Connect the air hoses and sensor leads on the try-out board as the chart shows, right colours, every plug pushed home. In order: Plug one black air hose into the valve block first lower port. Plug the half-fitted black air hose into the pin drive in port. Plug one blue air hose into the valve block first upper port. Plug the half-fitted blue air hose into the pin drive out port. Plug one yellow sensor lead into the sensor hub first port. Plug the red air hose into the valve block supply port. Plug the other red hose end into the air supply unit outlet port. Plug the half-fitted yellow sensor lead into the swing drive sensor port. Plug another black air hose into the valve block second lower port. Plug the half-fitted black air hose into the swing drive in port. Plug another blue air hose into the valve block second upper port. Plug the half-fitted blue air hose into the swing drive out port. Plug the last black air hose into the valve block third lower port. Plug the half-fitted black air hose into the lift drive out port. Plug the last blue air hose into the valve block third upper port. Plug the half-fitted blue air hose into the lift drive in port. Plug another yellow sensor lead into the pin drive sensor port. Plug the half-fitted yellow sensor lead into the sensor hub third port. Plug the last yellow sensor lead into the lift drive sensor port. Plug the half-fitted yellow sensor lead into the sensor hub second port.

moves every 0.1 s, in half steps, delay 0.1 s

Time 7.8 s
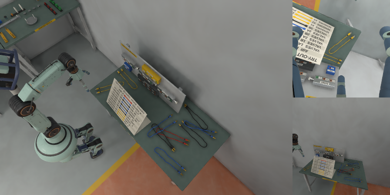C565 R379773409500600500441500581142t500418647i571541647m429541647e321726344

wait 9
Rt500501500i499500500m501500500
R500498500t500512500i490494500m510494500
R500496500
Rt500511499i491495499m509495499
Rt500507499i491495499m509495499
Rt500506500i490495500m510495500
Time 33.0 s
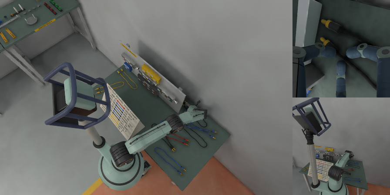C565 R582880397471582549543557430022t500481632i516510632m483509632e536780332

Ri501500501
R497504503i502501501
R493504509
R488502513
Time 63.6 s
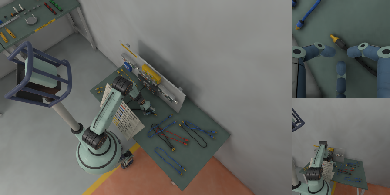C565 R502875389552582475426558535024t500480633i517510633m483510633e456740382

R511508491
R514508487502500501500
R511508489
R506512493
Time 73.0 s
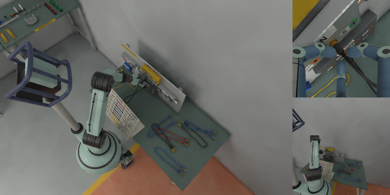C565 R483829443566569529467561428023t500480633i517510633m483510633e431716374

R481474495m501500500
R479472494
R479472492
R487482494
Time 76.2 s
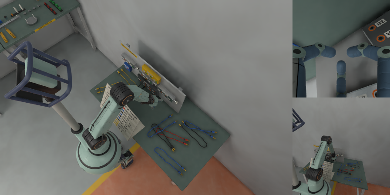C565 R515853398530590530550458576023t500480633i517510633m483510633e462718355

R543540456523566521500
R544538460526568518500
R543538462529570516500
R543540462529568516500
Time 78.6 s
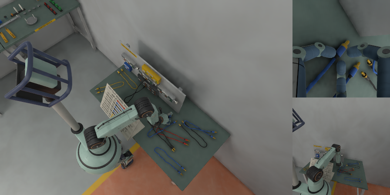C565 R541878379558569542579464450023t500481633i517510633m483510633e489749348

R500504500
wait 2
R500504500500502500500m499500500
R498504499498502501500t500504501i495498500m504497500
hold
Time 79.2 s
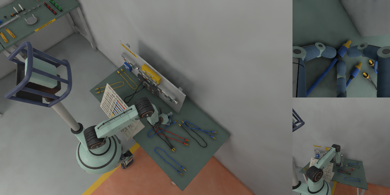C565 R541878379558570542579465449022t500481632i517510633m484510633e489748348

Rt500504500i495498500m504497500
Rt500505500i496497500m504497500
Ri496497500m504497500
Rt500504500i496497500m504497500
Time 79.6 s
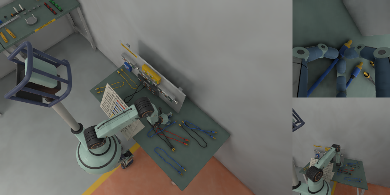C565 R541879378558570541579465450010t500487633i512507633m489507633e489749349

Rt500505500i495497500m505497500
Rt500500499i495497500m500500499
Rt500503498i496498498m504498497
Rt500506496i493496495m508496494
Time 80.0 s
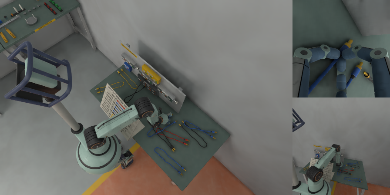C565 R541879378558570541579464450006t500488634i508505634m490506634e489749349

Rm508495495
R500498500i495497496
R500492500
R500486500t500504497i498499499m506496496
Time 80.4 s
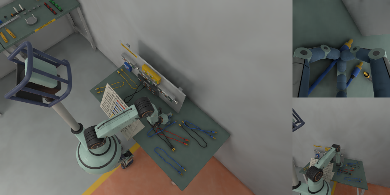C565 R541878378558570541579464450002t500490634i505503631m491506634e489748349

R500480500t500505497m506495496
R500474500i498499498m507495495
R500472500
R500482500
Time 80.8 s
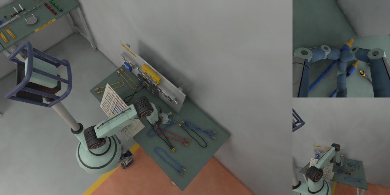C565 R541874378558570541579464450002t500490634i505503631m491507634e487743348

hold
hold
R500500500
hold
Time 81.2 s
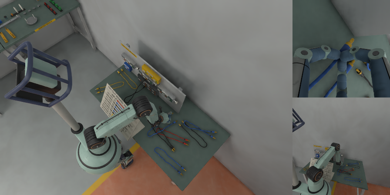C565 R541872378558570541579464450002t500490634i505503631m491507634e486742348

R499498498t500506496i496498498m508494494
R493484494503502503500t500507495i495497497m509493493
R484466489506502508500
R474448482508502515500
R466438474510502517500i494497496m510493492
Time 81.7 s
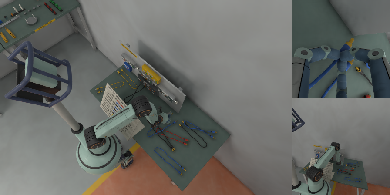C565 R538867377556571543580469448001t500490634i505503631m491507634e484735344

R462430471507502519500t500508494i493496495m511492491
R460428471507502519500t500509493i492495494m512491490
R456428469506500516500t500510493m513491489
R457428468503500513500
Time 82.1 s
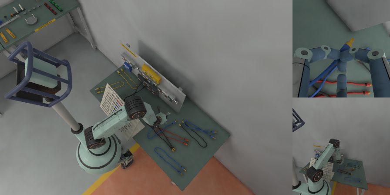C565 R529850370546575547582484445001t500490634i504503630m491507634e474719336

R456428465501498513500
R458430466499498510500
R461436467498498508500
R463440469496498507500
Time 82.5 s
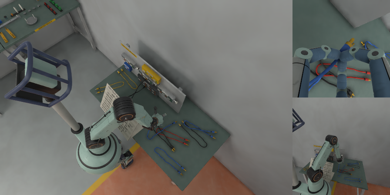C565 R519835363540579547584490446001t500490634i504503630m491507634e460705328

R468450473
R473460476495498503500
R482474483
R489482489t500509494i493496495m512491490
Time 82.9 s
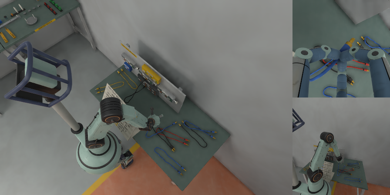C565 R513826357538581546584490447001t500490634i504503630m491507634e448698325

R493492494t500507495i495497497m510493492
hold
hold
hold
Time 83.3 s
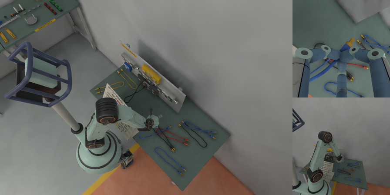C565 R512825357537581545584491447001t500490634i504503631m492507634e447697324

hold
hold
B501504500
B501508500
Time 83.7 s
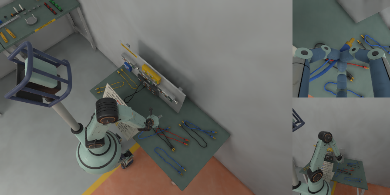C565 R512825357537581546584491447001t500490634i504503631m492507634e447697324

R499500502498500499500 B502513500
B503517500
B503521500
B503525500
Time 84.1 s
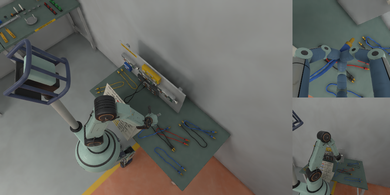C565 R508825363537581545584490447001t500490634i504503631m492507634e442697330

B504528500
B504531500
B505533500
B505535501
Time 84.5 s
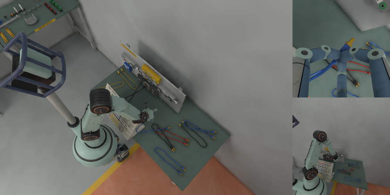C565 R500825373537581545584490447001t500490634i504503631m492507634e435697341

B505537501
B505537500
B506537500
B506537500
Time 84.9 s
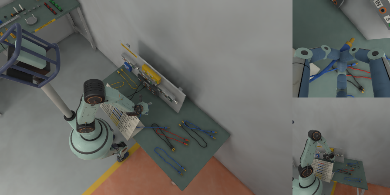C565 R492825385537581545584490447001t500490634i504503631m492507634e425697354

B505537500
B505536500
B505534500
B504531500
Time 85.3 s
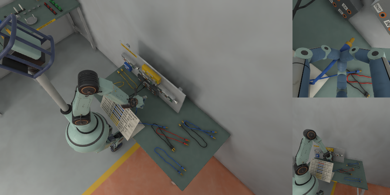C565 R482825399537581545584490447001t500490634i504503631m492507634e416697367

B504530500
B504526500
B503523500
B503519501
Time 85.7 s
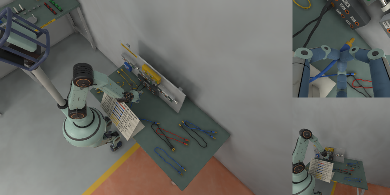C565 R475825409538581545584490447001t500490634i504503631m492507634e409697377

B502515501
B502511500
B501507500
hold
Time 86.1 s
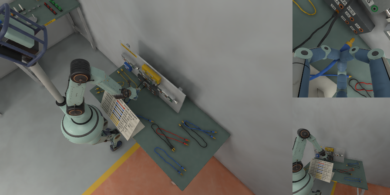C565 R472825414537581545585490447001t500490634i504503631m492507634e406697381

hold
hold
hold
R483496516501494504500
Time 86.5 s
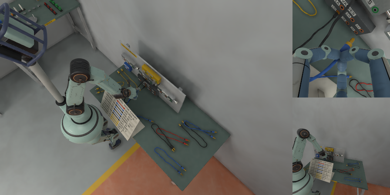C565 R472825414537581545585490448001t500490634i504503631m492507634e406697381

R464494532500488506500
R447496548499484512500
R436500559498480516500
R436512567500482516500t500508495i494497496m510492492
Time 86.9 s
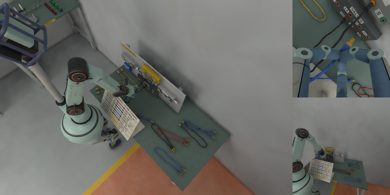C565 R462824422527584548590496456001t500490634i504503631m492507634e401696383

R441528571500488515500t500509494i493496495m511492491
R466534561502498507500t500509493i492495494m512491489
R491534547506506500500t500510493m513491489
R506532533506510493500
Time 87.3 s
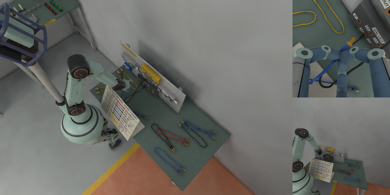C565 R452831437519584550592503460001t500490634i504503631m492507634e405699390

R511532526505512491500
R514530523503512490500
R517530519499512487500
R520528518496510484500
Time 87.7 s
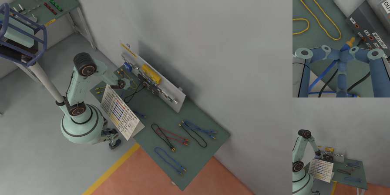C565 R455837442528582550588498453001t500490634i504503631m492507634e411704397

R520530518494510484500
R520530516490510483500
R521530514487508480500
R523528513486506477500
